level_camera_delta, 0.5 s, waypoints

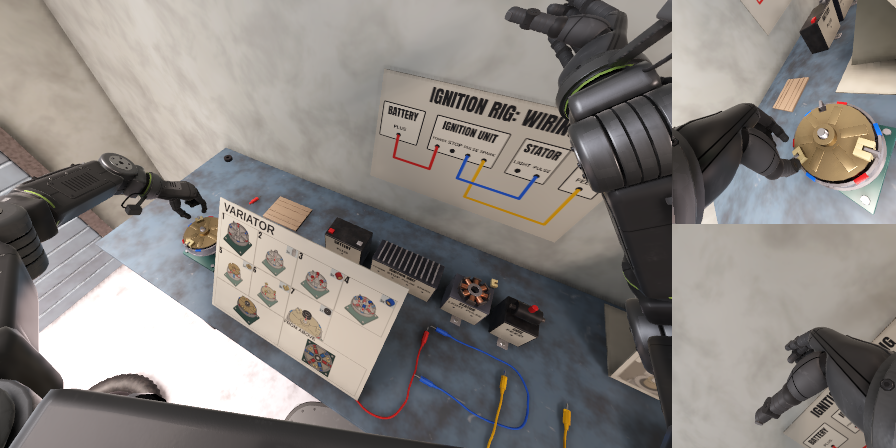R 239 85 385, -51 -17 84, 86 -4 51, 78, tips 13 -10 103, 16 89 104, 3 72 103, -11 80 103, -23 84 88. L -388 557 481, 1 100 2, -87 2 -50, 16, tips 13 -19 104, 13 -59 106, 5 -36 62, -8 -34 56, -18 -33 50. Base. Camera 672, 0 78 62, 100 0 0

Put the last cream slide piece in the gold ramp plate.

R500500500500500500482t500500500i497500500m502465460r503454453l505449463 L500500500500500500501t500500500i500500500m500500500r500500500l500500500 B500500500
